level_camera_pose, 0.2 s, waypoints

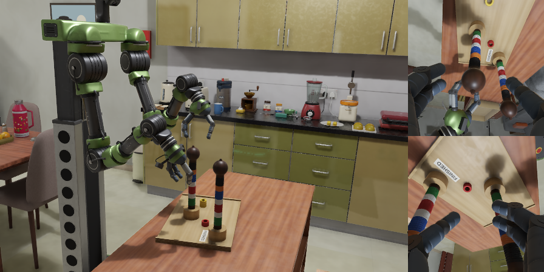R -62 518 1322, 27 92 28, -71 0 71, 42, tips 0 -30 145, 12 29 147, -12 29 147. L -15 393 1517, -7 92 -39, 98 1 -17, 79, tips 0 49 145, 12 -48 146, -12 -47 146. Camera 1547, 1 25 97, 100 -3 0
R485629580527592528429500571042t500500500i500500500m500500500 L496598629493592461598501483079t500500500i500500500m500500500

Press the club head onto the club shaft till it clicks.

done
